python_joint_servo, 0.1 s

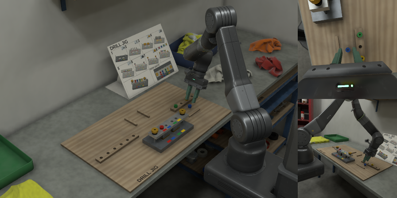R joints 28 51 79 22 61 -129, 506 -228 72, 2 35 -93, 100 -4 1, 33. Torso joints 481. Base. Camera -458 1136 1163, 56 -62 -55, -74 -68 0
arm.servo_j([0.494, 0.894, 1.372, 0.376, 1.065, -2.243])
arm.gripper.move(0.033)
torso.move(0.481)
base.move(0.000, 0.000, 0.000)

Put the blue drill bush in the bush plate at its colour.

arm.servo_j([0.415, 0.852, 1.461, 0.216, 0.906, -2.112])
